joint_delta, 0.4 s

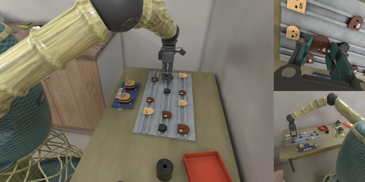R joints 119 -6 51 78 -48 -62 80, 756 233 62, 1 -1 -100, -29 -96 0, 46. Torso joints 527. Base. Camera 535 -573 591, 5 79 -61, 99 -10 -4

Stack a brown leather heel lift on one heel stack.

R561522520605506520557495 T502 B500500500
